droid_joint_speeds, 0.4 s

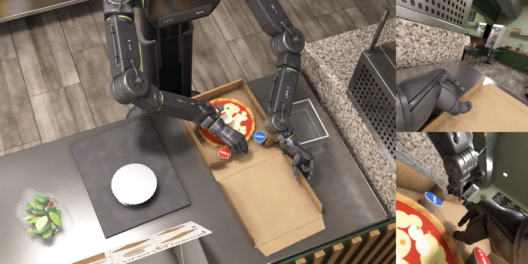R joints 78 16 -125 91 -20 -46 121, 556 55 25, 43 28 -86, 72 47 51, 5, tips 13 27 105, 13 51 106, 5 37 62, -8 33 56, -18 32 50. L joints 52 24 -71 61 -8 -52 154, 729 200 43, 75 -32 -58, -40 -92 0, 14, tips 13 -21 105, 13 -58 106, 5 -37 62, -8 -34 55, -18 -33 50. Torso joints 832. Base. Camera 1406 -475 1736, -48 20 -85, 36 93 2

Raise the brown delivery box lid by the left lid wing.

[-0.07, -0.02, 0.02, -0.10, -0.06, 0.04, 0.02, 0.95, 0.000, 0.000, 0.000, 0.000, 0.000, 0.000, 0.000, 0.000, 0.000, 0.000, 0.000, 0.000, 0.000, 0.000, 0.000, -0.03, -0.08, 0.01, -0.17, -0.07, 0.10, 0.06, 0.82, 0.000, 0.000, 0.000, 0.000, 0.000, 0.000, 0.000, 0.000, 0.000, 0.000, 0.000, 0.000, 0.000, 0.000, 0.000, 0.000, 0.000, 0.000, 0.000]
